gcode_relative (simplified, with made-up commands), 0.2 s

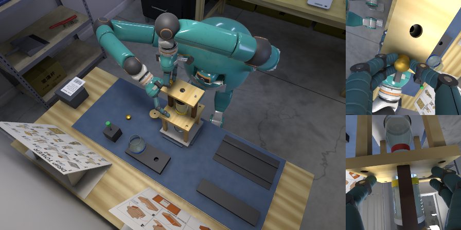R 434 -80 191, 9 77 -63, -98 18 8, 92, tips 0 -55 145, 12 54 146, -12 54 146. L 431 -94 334, 0 -1 -100, 99 16 0, 17, tips 0 18 145, 12 -16 146, -12 -17 146. Base. Camera 913 129 943, -48 -22 -85, -37 93 -3

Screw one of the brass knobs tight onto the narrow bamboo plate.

T1 G91 G1 X0.0 Y0.0 Z0.0 A0.0 B0.0 C0.0 S77.0
T2 G91 G1 X0.3 Y-0.5 Z-1.0 A0.4 B0.1 C-25.8 S2.5
T2 M100 (thumb) 0.0 0.0 -1.0
